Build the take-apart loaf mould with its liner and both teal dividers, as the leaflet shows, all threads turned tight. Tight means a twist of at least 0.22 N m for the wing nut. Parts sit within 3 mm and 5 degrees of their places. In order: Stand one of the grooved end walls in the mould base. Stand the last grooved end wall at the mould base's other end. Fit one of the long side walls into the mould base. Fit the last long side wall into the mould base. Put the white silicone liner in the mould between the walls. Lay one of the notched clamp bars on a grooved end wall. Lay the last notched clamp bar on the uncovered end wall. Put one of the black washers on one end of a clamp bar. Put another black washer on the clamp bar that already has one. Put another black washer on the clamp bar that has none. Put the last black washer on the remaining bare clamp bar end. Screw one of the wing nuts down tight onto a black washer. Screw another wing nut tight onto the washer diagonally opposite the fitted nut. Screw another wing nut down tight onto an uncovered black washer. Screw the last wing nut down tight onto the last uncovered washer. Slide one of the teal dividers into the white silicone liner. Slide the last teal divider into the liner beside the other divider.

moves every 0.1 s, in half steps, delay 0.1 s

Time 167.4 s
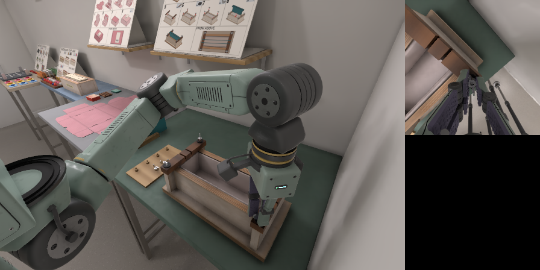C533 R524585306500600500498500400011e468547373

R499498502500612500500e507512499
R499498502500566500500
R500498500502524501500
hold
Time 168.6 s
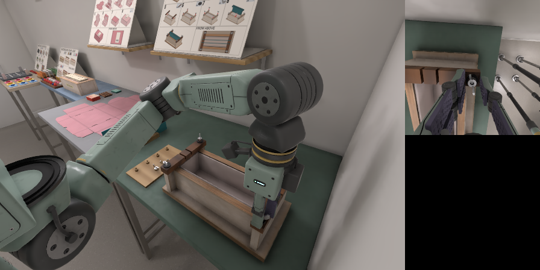C533 R524585306500600500441499419024e470549373

R500500500500386500500
R500500500501382498500
R500500500500382500500e483468494
R502500501500382500500e496492498
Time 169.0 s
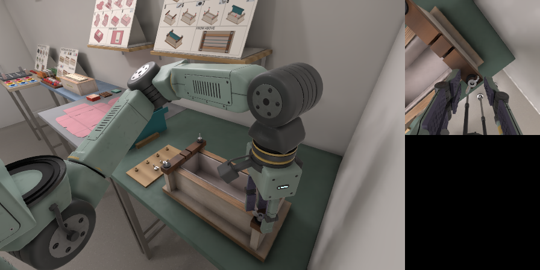C533 R524585306500600500527501404039e465539372

R502500501500384500500e498496499
R500500500500382500500e500500500
R500498500500382500500e503508503
R500500500500384500500e501504503
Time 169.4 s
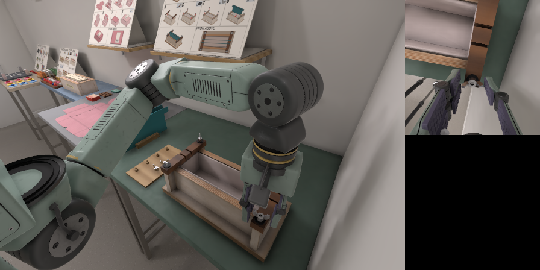C533 R524585306499600500592501461039e464538371

R499500502500384500500e497500501
R499500502501384498500e498498499
R500500500500382500500e496494498
R500500500500382500500e498496499
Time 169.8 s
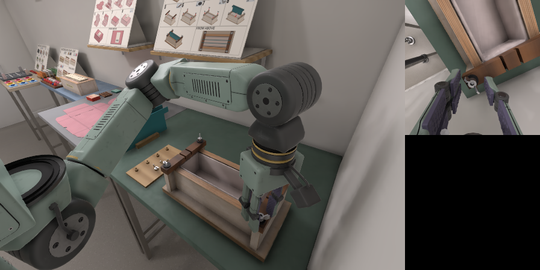C533 R524585306500600500588500547039e464538372

R499500502500382500500e502504501
R500500500500384500500e500502500
R500500500500384500500e501500498
R500500500500384500500e502504501
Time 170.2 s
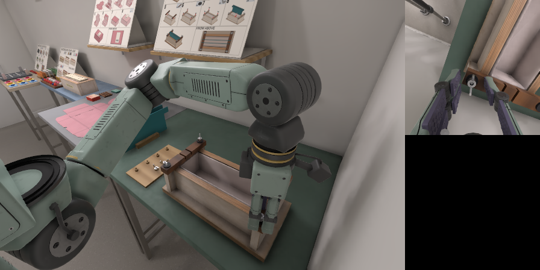C533 R524585306500600500529500596039e464538372

R498500499500380500500e496494498
R498500499502382501500e497490497
R500500500500384500500e502502501
R500500500500386500500e502502501
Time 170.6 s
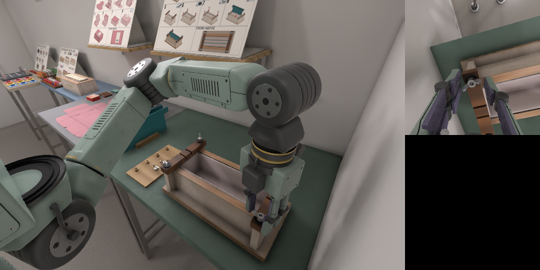C533 R524585306500600500442500582039e463537371

R500500500500382500500e498498499
R501500498500384500500e502504501
R500500500500382500500e495490497
R500500500500390500461
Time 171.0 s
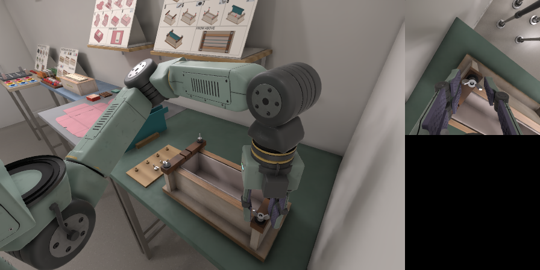C533 R524585306500600500400500496039e463538372

R498500499500432500500
R500500500500476500500
hold
hold
